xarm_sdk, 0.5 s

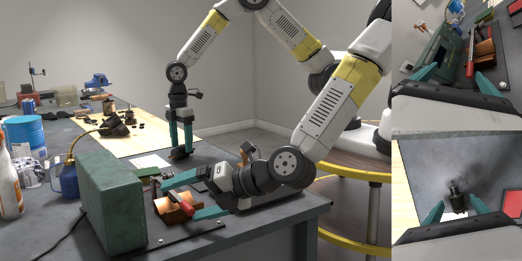R 556 -383 49, 0 0 -100, -18 98 0, 74. L 777 90 87, 58 -71 -39, -60 -5 -80, 110. Camera 1096 819 470, -43 -86 -27, -89 46 -6
right.set_servo_cartesian([556.4, -383.2, 49.0, 179.9, 0.1, -169.6])
right.set_gripper_position(572)
left.set_servo_cartesian([776.6, 89.7, 86.6, -116.1, -27.4, -128.1])
left.set_gripper_position(850)

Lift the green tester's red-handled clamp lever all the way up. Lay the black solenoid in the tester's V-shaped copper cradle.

right.set_servo_cartesian([556.2, -382.9, 30.8, 179.9, 0.2, -169.6])
left.set_servo_cartesian([789.8, 74.7, 77.7, -116.1, -27.3, -127.8])
